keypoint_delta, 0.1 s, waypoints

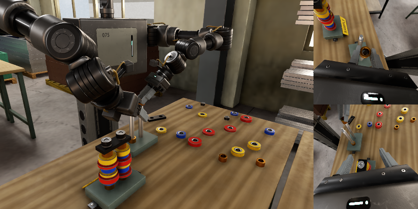R -68 261 565, 29 67 69, 92 0 -39, 78. L -56 314 830, -66 67 -35, -47 0 88, 30. Base. Camera 518, 1 37 93, 100 -2 0

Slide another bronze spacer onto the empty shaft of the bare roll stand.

R500499501500502498500502498 L500592501515500473487500526 B500500500
